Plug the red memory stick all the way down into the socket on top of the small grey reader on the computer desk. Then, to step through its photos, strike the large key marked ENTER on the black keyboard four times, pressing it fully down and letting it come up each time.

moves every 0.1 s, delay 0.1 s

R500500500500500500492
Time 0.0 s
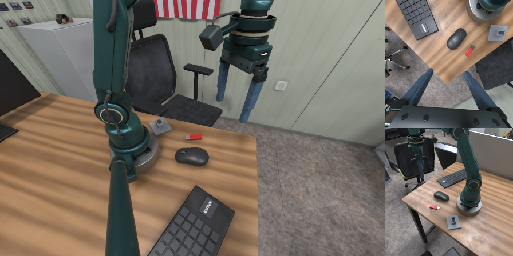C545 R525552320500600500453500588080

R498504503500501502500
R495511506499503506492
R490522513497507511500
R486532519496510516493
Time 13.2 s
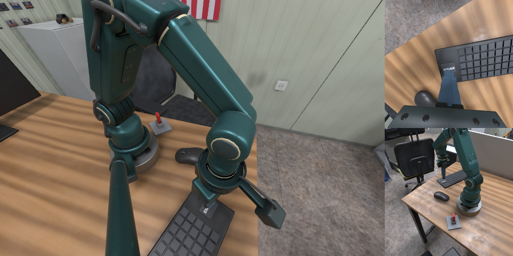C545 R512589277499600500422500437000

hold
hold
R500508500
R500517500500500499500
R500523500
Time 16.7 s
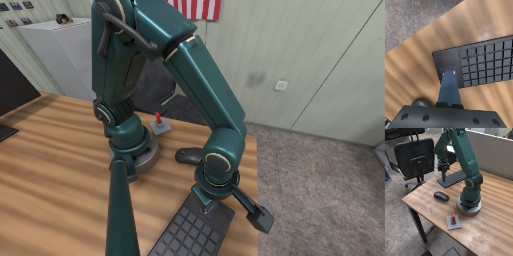C545 R512596277500600500421500438000

hold
hold
hold
hold
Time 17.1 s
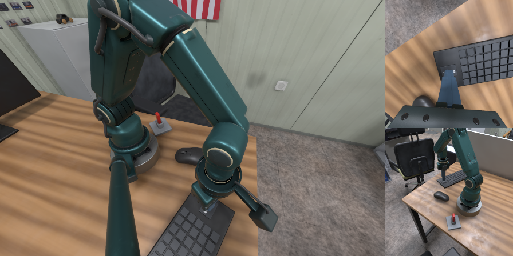C545 R513594277501600500421500438000

R500491500
R500482500500500500540
R500471500
R500467500500500500540
R500467500500500500540
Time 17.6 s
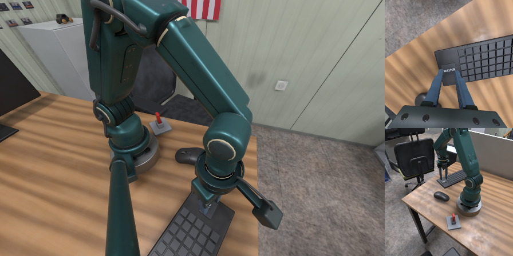C545 R513589277501600500421500438040

R500472500
R500480500
R500487500
R500493500
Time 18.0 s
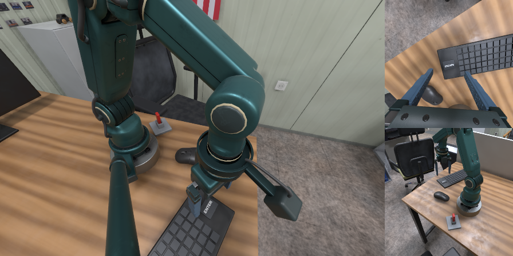C545 R513578277501600500421500438080

hold
hold
hold
hold
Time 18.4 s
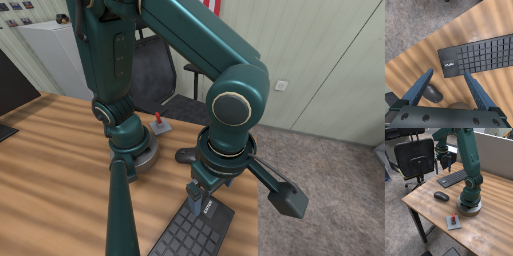C545 R513577277501600500421500438080

hold
hold
hold
hold
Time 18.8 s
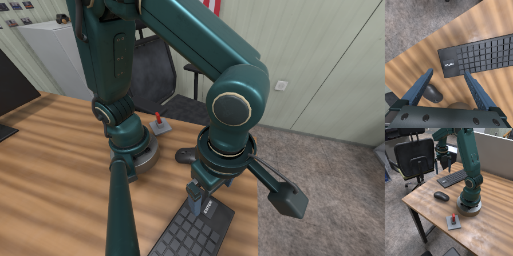C545 R513577277501600500421500438080

hold
hold
hold
hold
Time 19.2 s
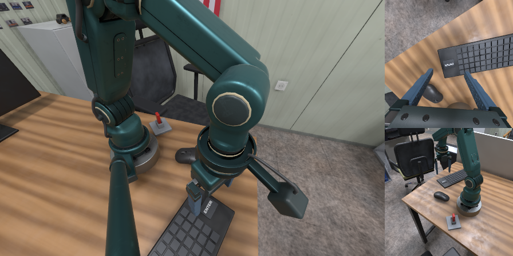C545 R513577277501600500421500438080

done
